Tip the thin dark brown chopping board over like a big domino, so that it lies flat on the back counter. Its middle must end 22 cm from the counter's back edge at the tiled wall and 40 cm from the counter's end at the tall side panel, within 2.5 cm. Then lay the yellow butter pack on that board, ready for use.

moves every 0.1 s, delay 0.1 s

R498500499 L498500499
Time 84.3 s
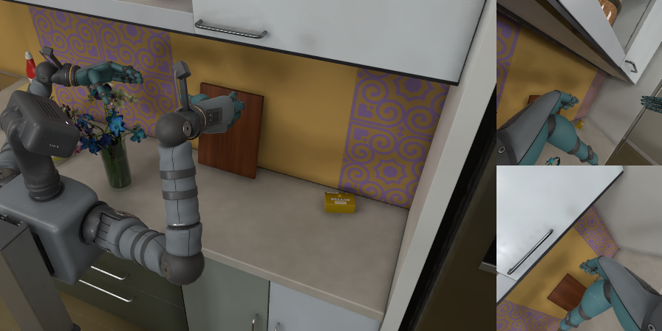C540 R480626456473529592596514524096t515488623i521606624m504606625r487607622l472604602e469668375 L414652514575535444434528430096t515512623i521394624m504394625r487393622l472396602e325699523

R501504503500499496500t500506501i500494501m500494500r500494500l500496502 L494494494
R504511509500496491500t500511501i500489501m500488500r500488500l500491504 L488484486
R506517514499494486500t500511501i500488501m500488500r500488500 L483477479
R508519517499494484500t500512500i500488500m500488500r500488500l500496502 L479477475
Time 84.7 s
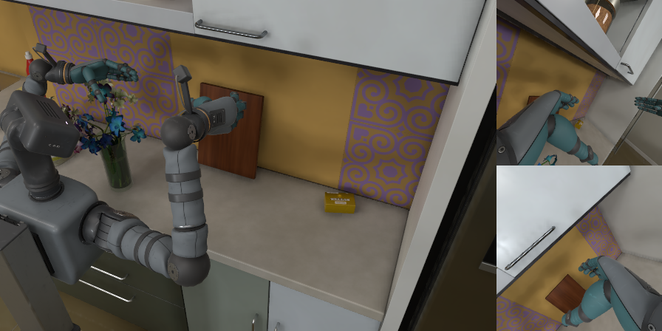C540 R482630460472534590596502529082t515498624i521594626m504595625r488595622l472596606e474673378 L410646509575535444434527430096t515512623i521394624m504394625r487393622l472396602e323694523

R508521518500494483500t500512500i500489500m500488500r500488500l501494503 L476479472
R508521519500493482500t500512500i500490500m500488500r500488500l501489503 L474481471
R508521519499493482500t500512500i500489500m500488500r500488500l500485502 L475484472
R507521520499494483500t500511500i500489500m500488500r500488500l500487500 L477488473
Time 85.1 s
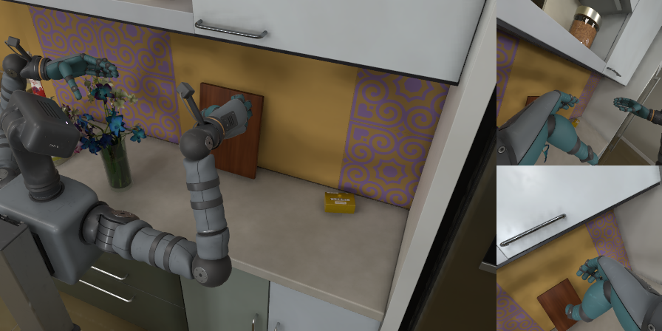C540 R486640469473542587589477539052t515513624i521580626m504580625r488580622l473584609e484687389 L400637497575535444434528430096t515512623i521394624m504394625r487393622l472396602e318687521

R506521522500494483500t500510500i500493500m500493500r500495500l500489500 L480492477
R506522524500494482500t500502500i500494500m500495500r500495500l500495500 L484494482
R507522525500495482500t500502500m500497500l500496500 L489496488
R506522526500495482500t500502500m500499500
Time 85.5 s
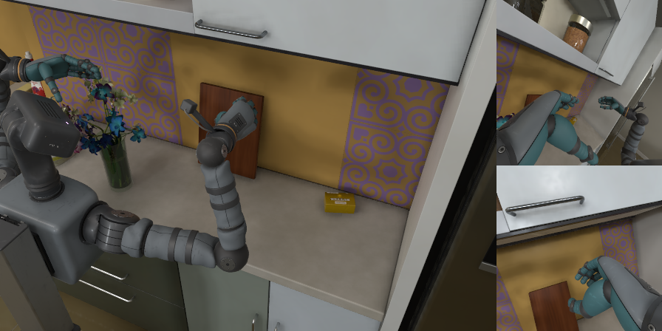C540 R490650479478549584576455546036t515520625i521571626m504572625r488572622l472574609e491702409 L393635489575535444434527430096t515512623i521394624m504394625r487393622l472396602e315684519

R505522528500495482500t501511498i500494499m500497499l500499500
R505522530500495482500t500502500i500499500m500499500
R504523533500496482500i500501500
R503522536501497482500 L498500499
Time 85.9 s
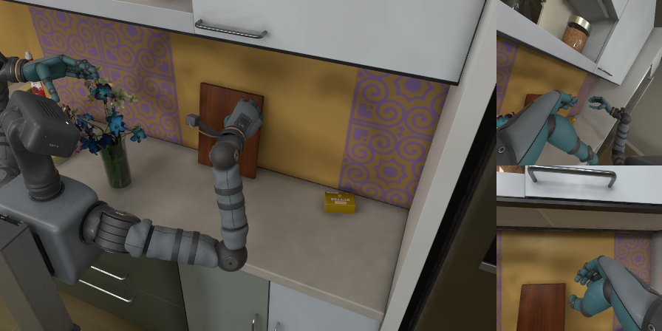C540 R494661493486555583557436552030t515525624i521569625m504570625r488571622l472573609e489712416 L393635489575535444434527430096t515512623i521394624m504394625r487393622l472396602e315684519

R502522539502497482500
R501523542502498482500
R500522545502499482500
R498521547503499483500
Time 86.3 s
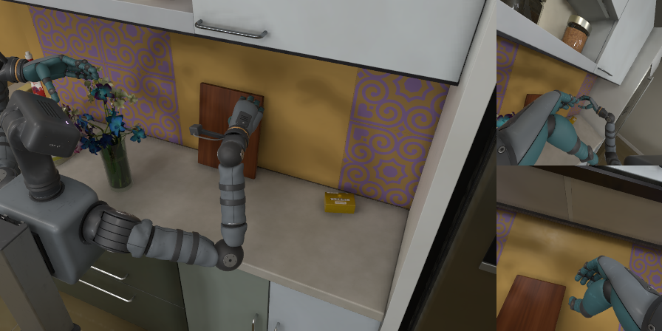C540 R496671513499555583535422552032t515523624i521570625m504570625r488571622l472573609e487719423 L393635489575535444434527430096t515512623i521394624m504394625r487393622l472396602e315684519

R497518548504500485500
R496517549504501487500
R495515549505502489500
R494514549505502490500
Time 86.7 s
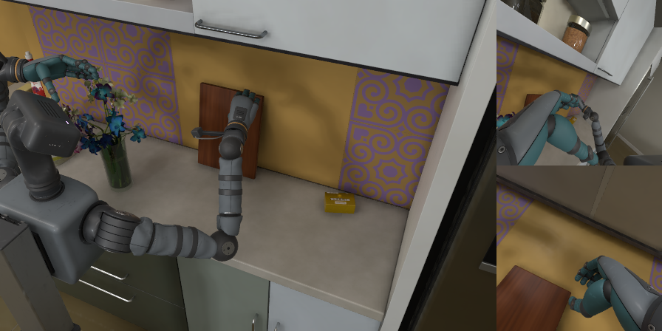C540 R495679535510549586519414547032t515523624i521570625m504570625r488571622l472573609e482724436 L393635489575535444434527430096t515512623i521394624m504394625r487393622l472396602e315684519

R494512546505503490500
R494510541505503492500
R495507528503502495500
R498502510
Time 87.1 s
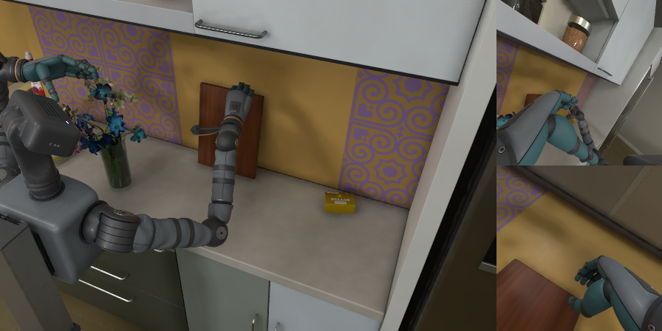C540 R493684553519543588509410542032t515523624i521570625m504570625r488571622l472573609e475726449 L392635489575535444434527430096t515512623i521394624m504394625r487393622l472396602e315684519

hold
hold
R500500498500500500500
hold
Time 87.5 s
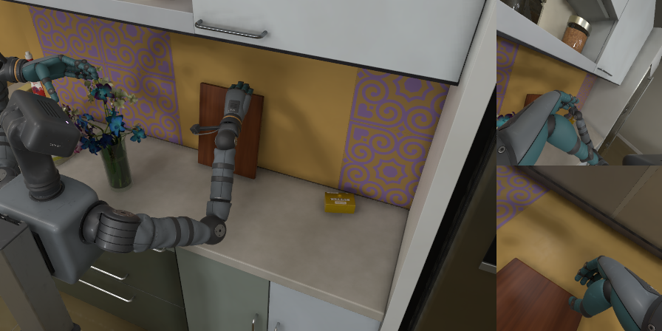C540 R494683553519543588509410542032t515523624i521570625m504570625r488571622l472573609e475726449 L392635489575535444434528430096t515512623i521394624m504394625r487393622l472396602e315684519

R498500503499500500500
R494501518493503502500
R489502533488507504500
R486505540486508504500
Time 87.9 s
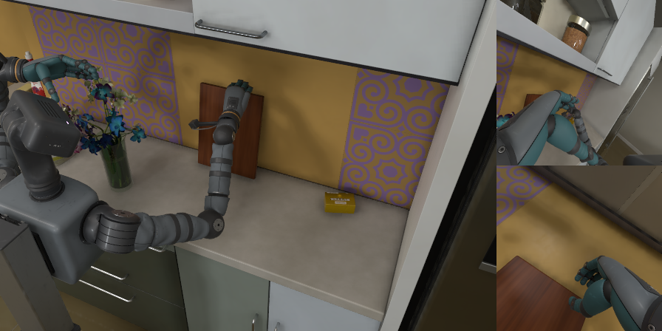C540 R492685561522552583514414550032t515523624i521570625m504570625r488571622l472573609e471723458 L393635489575535444434527430096t515512623i521394624m504394625r487393622l472396602e315684519

R486509536487507503500
R491513520492505502500
R496515502498502500500
R494511484505500498500
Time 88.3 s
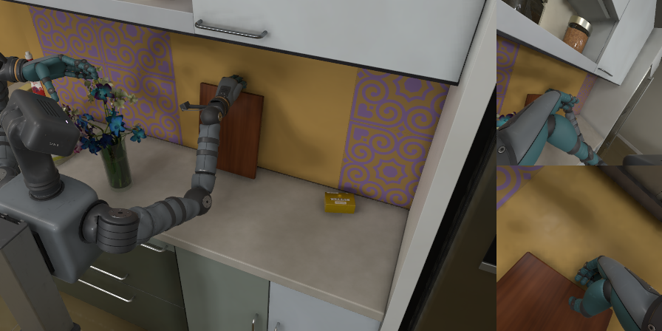C540 R488691571526562574520422559032t515523624i521571626m504570625r488571622l472573609e464719467 L392635489575535444434527430096t515512623i521394624m504394625r487393622l472396602e315684519

R490504472511500496500
R486504467513500496500
R486505465513500496500i500497499
R485506465513500496500m500497499
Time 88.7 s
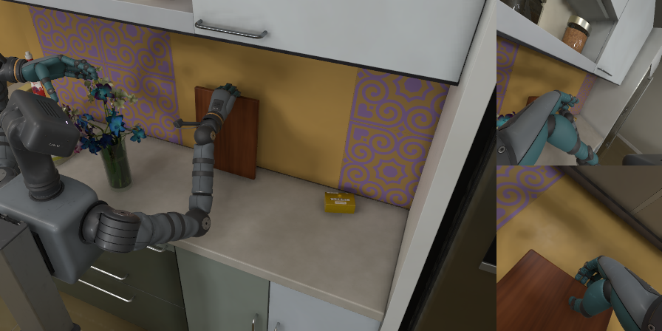C540 R482691558529545584514411543034t515523624i521572626m504572626r488571622l472573609e463735457 L392635489575535444434528430096t515512623i521394624m504394625r487393622l472396602e315684519

R485507465513500496500t500496500i500500499m500501499r500503500l500503500
R485507463509500497500t500493500i500505500m500505499r500506500l500507500
R484507461505500498500t500497500i500502500m500502500r500503500l500503500
R483507460500497500500t500494500i500507500m500507500r500506500l500506500
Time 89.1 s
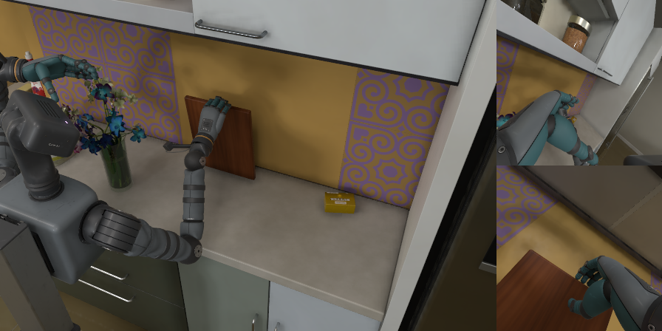C540 R475693543532531590510405530042t515518625i521575625m504575625r488576622l472578609e456748444 L392635489575535443434527430096t515512623i521394624m504394625r487393622l472396602e315684519

R483510460496494502500t500497500i500503500m500503500r500503500l500503500
R484514461492491502500t500493500i500507500m500507500r500508500l501505500
R484519464490489502500t500497500i500502500m500502500r500503500l500502500
R484523467490488502500t500493499i500506500m500506500r500507500l500507500
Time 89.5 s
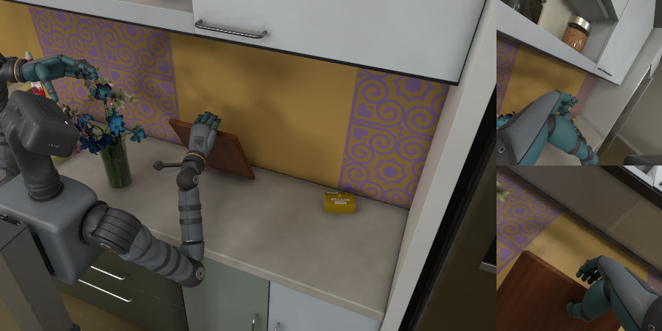C540 R467700526520541589508409540057t515510625i521581625m504582625r487582622l473583609e463749426 L392635489575535444434528430096t515512623i521394624m504394625r487393622l472396602e315684519

R484527470490488502500t500497499i500503500m500503500r500503500l500504500
R485530473490488501500t500493499i500508500m500508500r500507500l500506499
R486532475490488501500t500491500i500510500m500510500r500509500l500508497
R486533477490488500500t499491500
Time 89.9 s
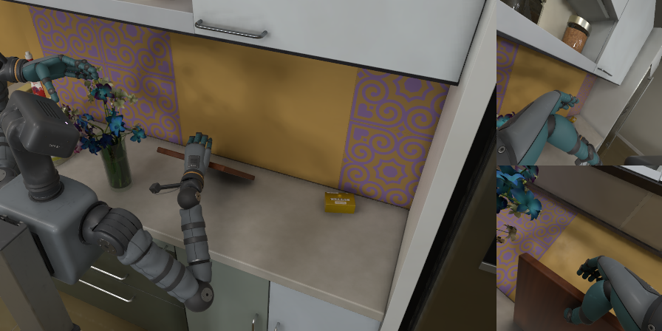C540 R460714514503555584502416555077t516498624i521590625m504590625r487590622l472592608e469742404 L393635489575535444434527430096t515512623i521394624m504394625r487393622l472396602e315684519

R486534478490489500500
R487535480490489499500t499500500
R488537483491489499500t499503501
R490538484493490499500t499504501
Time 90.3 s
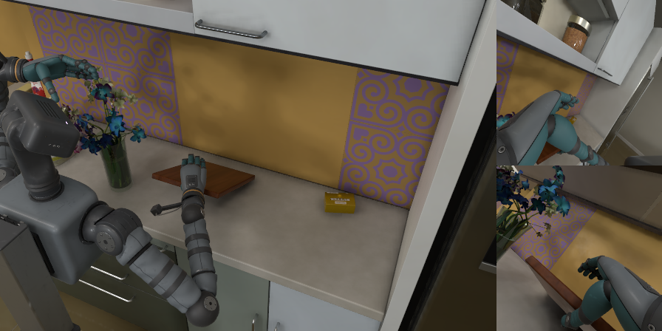C540 R454731505491566574491425566087t516493623i521594625m504594625r487594622l472596606e474729390 L393635489575535444434527430096t515512623i521394624m504394625r487393622l472396602e315684519

R492539485496492499500t498506501
R493539486500496500500t498508501
R495537487503499501500t498509501
R496531489505499501500t498509501
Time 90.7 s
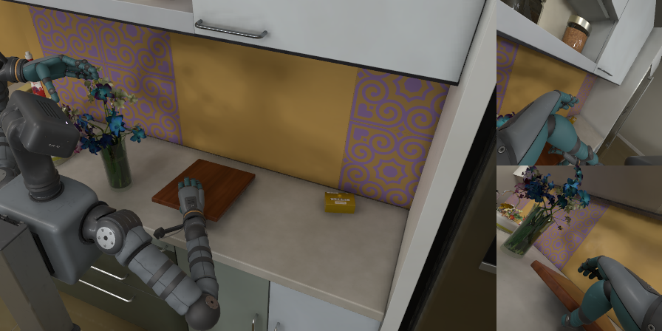C540 R450749499485567573487426566084t516495624i521594625m504594625r487594622l472596606e473726384 L393635489575535444434527430096t515512623i521394624m504394625r487393622l472396602e315684519

R496523490t498509501
R493511487498500499500t498509501
R490497483494500498500t497506501i500504500m500503500r500504500l500503499
R490479485494500499500t500496500i500505500m500505500r500506500l500504498
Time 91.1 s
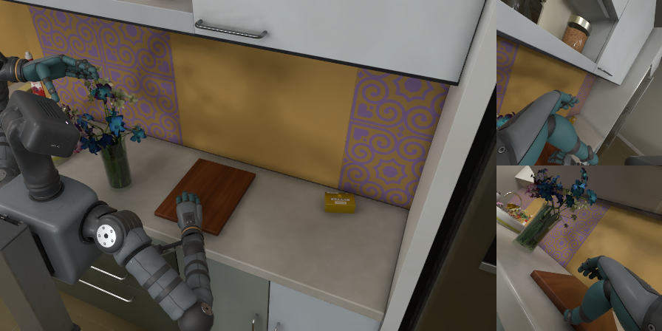C540 R448754493486568572487427567077t514503625i521595625m504595625r487595622l472597606e470725379 L393635489575535444434527430096t515512623i521394624m504394625r487393622l472396602e315684519

R492465493497500502500t501495500i500501500m500502500r500502500l500501500
R491472508499502509500t501491499i500504500m500505500r500505500l500503498
R489486522500503515500t501495500i500502500m500502500r500502500l500503499
R488497530500503517500t501492499i500506499m500507500r500507500l500506497
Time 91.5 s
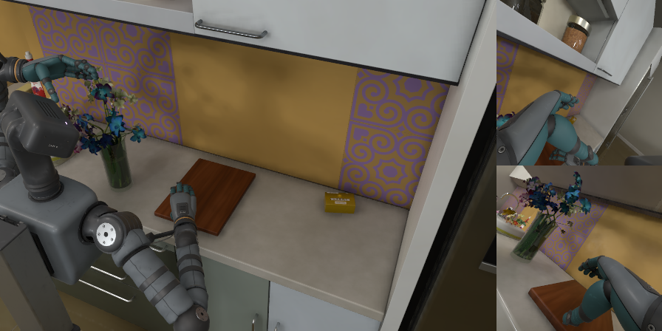C540 R443743496479568570497428569092t514494624i521601625m504600625r487601622l472600604e467730381 L393635489575535444434527430096t515512623i521394624m504394625r487393622l472396602e315684519

R488505531500503518500t501494499i500505499m500506500
R487508532499502518500t500496499
R487508533498501518500
R487507535496501517500
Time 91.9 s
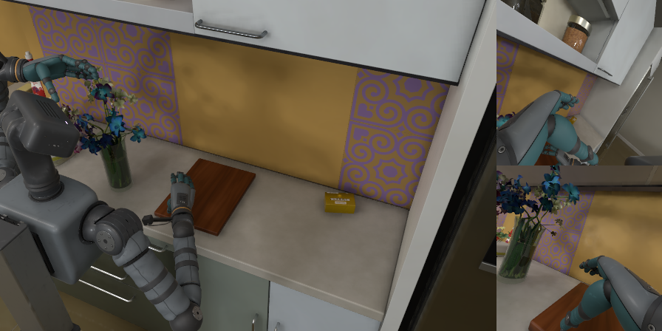C540 R437746511463561570519431570096t515488623i522606624m504606625r487606622l472604602e461746396 L393635489575535444434527430096t515512623i521394624m504394625r487393622l472396602e315684519

R487508536494500516500
R488507536491497515500
R490507535489495512500
R492506532487494509500
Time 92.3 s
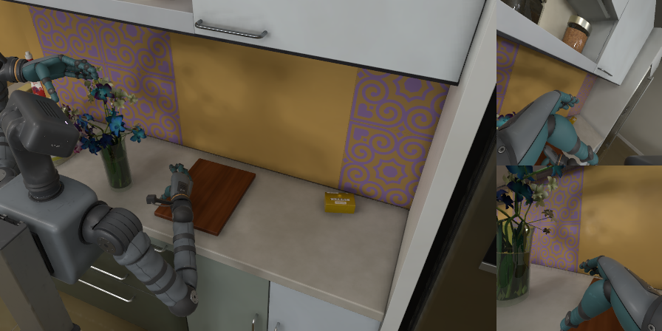C540 R432749528447560560530447579096t515488623i522606624m504606625r487606622l472604602e458752416 L392635489575535444434527430096t515512623i521394624m504394625r487393622l472396602e315684519

R493505528486492507500
R495503523486491505500
R497502520486490502500
R498502518486490501500
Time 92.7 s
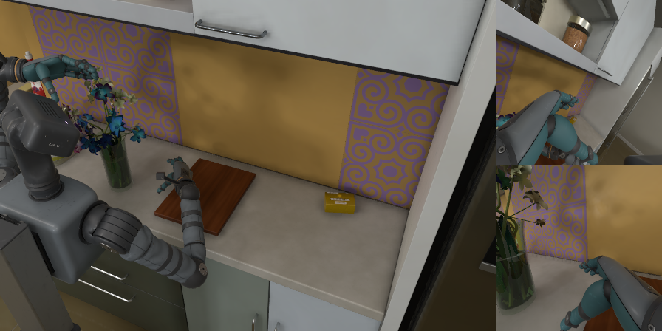C540 R428751538435566538521468592096t515488623i522606624m504606625r487606622l472604602e464747434 L392635489575535444434527430096t515512623i521394624m504394625r487393622l472396602e315684519

R499501516487490500500
R498501513488490499500
R498500510491492499500
R499499505495496500500
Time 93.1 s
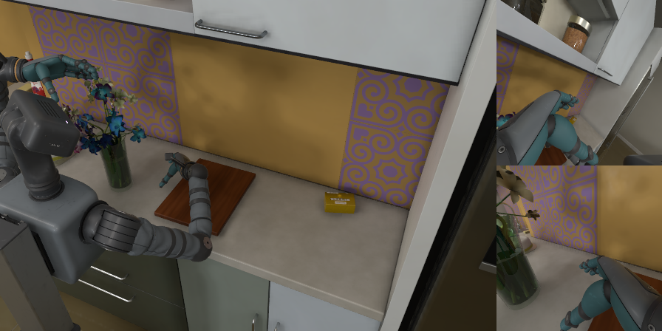C540 R427752544431570515507486599096t515488623i522606624m504606625r487606622l472604602e465739448 L392635489575535444434527430096t515512623i521394624m504394625r487393622l472396602e315684519

hold
hold
hold
hold
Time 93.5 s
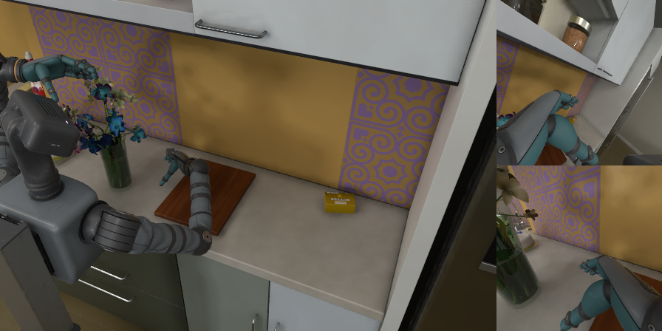C540 R427752545430571513506487599096t515488623i522606624m504606625r487606622l472604602e465738449 L392635489575535444434528430096t515512623i521394624m504394625r487393622l472396602e315684519

hold
hold
R500500498
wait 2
R500501498
R500509497500499500500
R499518496
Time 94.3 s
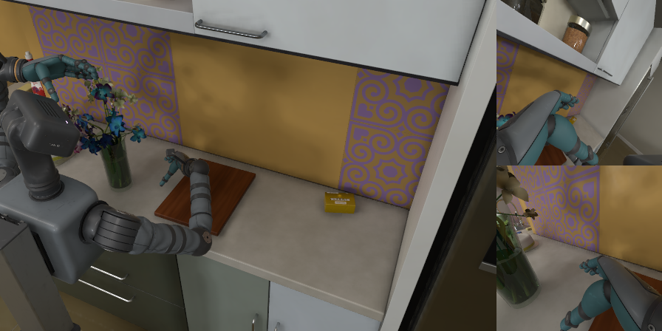C540 R428753544430571513506487599096t515488623i522606624m504606625r487606622l472604602e465739449 L392635489575535444434527430096t515512623i521394624m504394625r487393622l472396602e315684519

R498522495500499499500
R499520494500499499500
R507513493500500499500
R515505492500502500500
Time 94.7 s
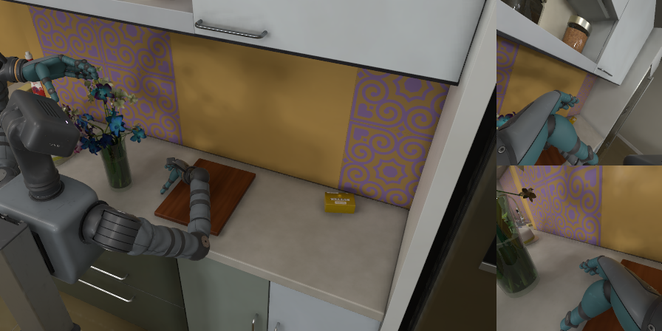C540 R427762542431571512504488599096t515488623i522606624m504606625r487606622l472604602e463742446 L392635489575535444434527430096t515512623i521394624m504394625r487393622l472396602e315684519

R522501490500503500500
R528503488499503500500l497500500
R536503485499503500500
R541503482l495499501
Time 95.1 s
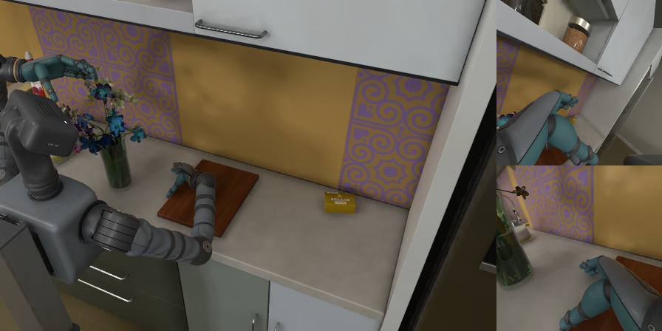C540 R436762539431571514507487599096t517489623i522606624m504606625r488607622l475605602e467741441 L392635489575535444434528430096t515512623i521394624m504394625r487393622l472396602e315684519

R543503481499502500500t497499499
R542503481t496499499l494500500
R541504480t496498499
R541504479t495497499l494500500
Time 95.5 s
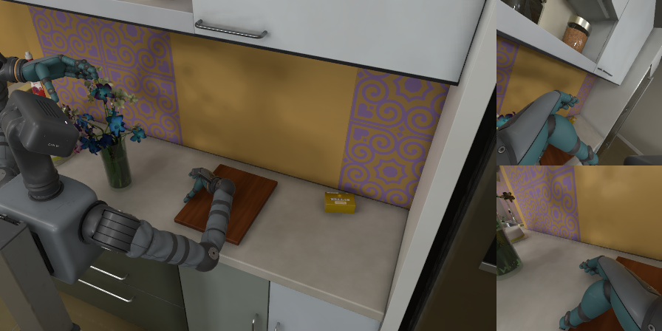C540 R454762531432571516509486599096t517489623i522606624m504606625r488607622l474604602e472739435 L392635489575535444434528430096t515512623i521394624m504394625r487393622l472396602e315684519

R541504479t495497499
R541504479t495498499l493502499
R539504479t495499499
R537504479t495499499l493502499
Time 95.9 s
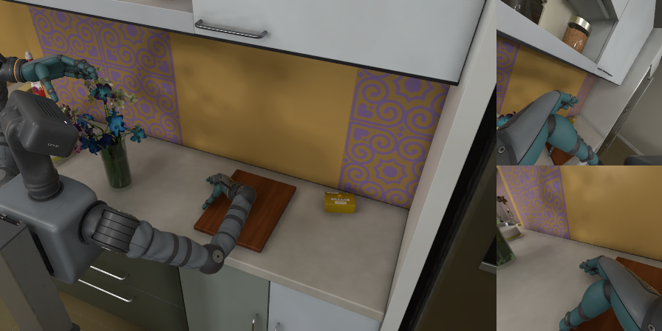C540 R470762523432572516509486599096t516487623i522606624m504606625r488607622l474604602e476735432 L392635489575535444434528430096t515512623i521394624m504394625r487393622l472396602e315684519

R536504480498499501500t495499499l493501499
R534504480498498501500
R533504480499498500500t495498499
R529502482498498500500l493501499
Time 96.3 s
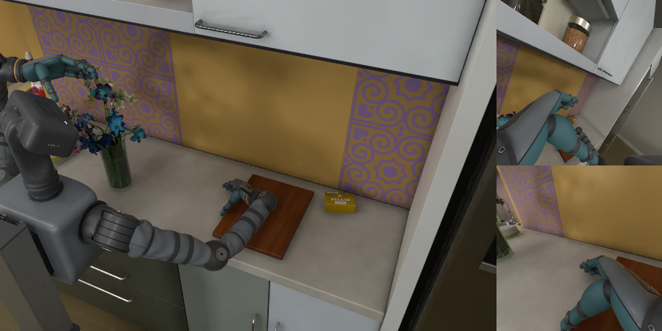C540 R484762516431571514506486599096t515488623i522606624m504606625r487607622l473605602e479731433 L392635489575535444434528430096t515512623i521394624m504394625r487393622l472396602e315684519

R514490489498498501500t494498499l493501499
R500475497499498500500t495498499
R499464499499499496500t501500500
R506462497499501491500t504504502i500498501m500497500r500498500l503498501
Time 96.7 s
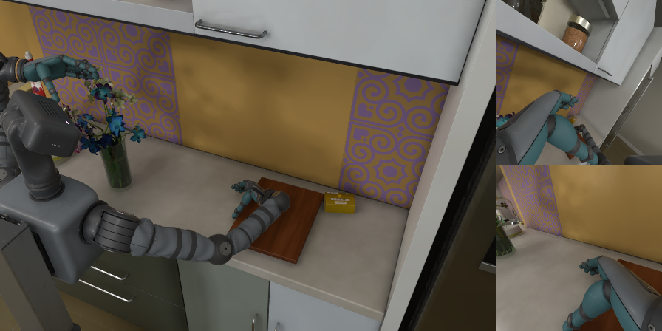C540 R490755513432572512503487599096t510486622i522606624m504606625r487607622l467603603e482727432 L393635489575535443434527430096t515512623i521394624m504394625r487393622l472396602e315684519

R518469495500503487500t504506502i499495501m500495500r500495500l505498501
R527479492500504484500m500495500e511481494 L499500499
R531485491500504483500i500497501m500499500r500497499
R532486492500504483500t501508502i500495501m500498500
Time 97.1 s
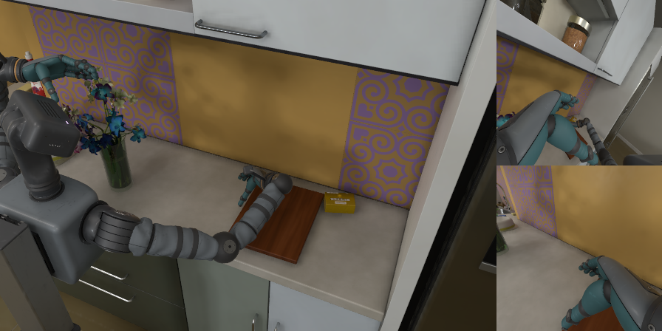C540 R500743510450585513505488599094t514492624i521601625m504601625r487602622l472600604e486719429 L393635489575535444434528430096t515512623i521394624m504394625r487393622l472396602e315684519

R531486494500504483500t501501500i500499500m500499500
R530486495500505483500t500505501i500498500m500498500 L498500499
R530487495500505483500t500508502i500497501m500497501
R530487496499505483500t499497499i500502499m500501500
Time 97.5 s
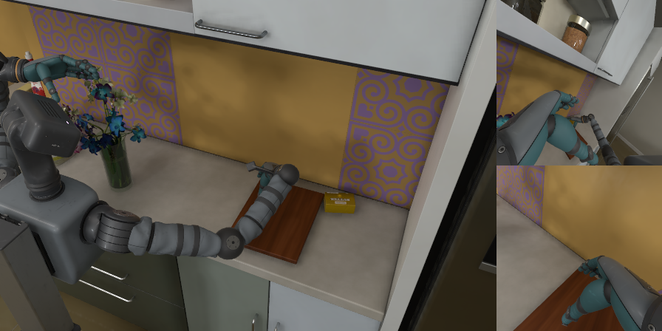C540 R515738508474595516508486599086t515498626i521598626m504600625r487601621l472601604e488714427 L393635489575535444434527430096t515512623i521394624m504394625r487393622l472396602e315684519

R529487497499505483500t500494498i500503499m500501500
R528487499499505483500
R528487499499505482500
R528487500499506482500t500499500
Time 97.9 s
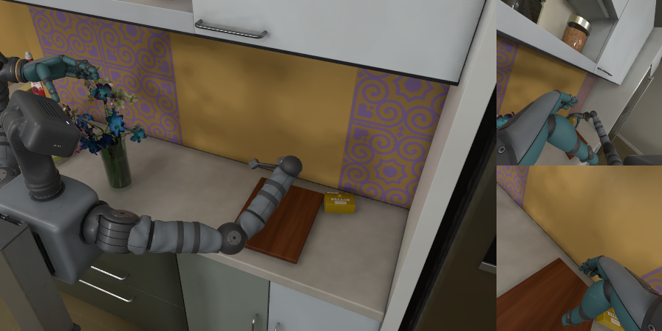C540 R530733507501599514512486598091t515494624i521600625m504600625r487601621l472601604e489709428 L393635489575535444434527430096t515512623i521394624m504394625r487393622l472396602e315684519

R527487501499506483500
R527487502499505483500
R527488503499505483500
R526488503499506483500
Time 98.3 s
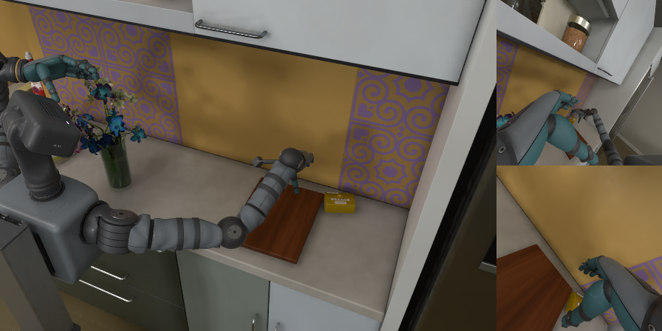C540 R544727507528595511517484597092t515493624i521600625m504600625r487601621l472601604e489706431 L393635489575535444434527430096t515512623i521394624m504394625r487393622l472396602e315684519

R526488504499506483500
R526488504499506483500
R526488505499506483500
R526489505498506483500
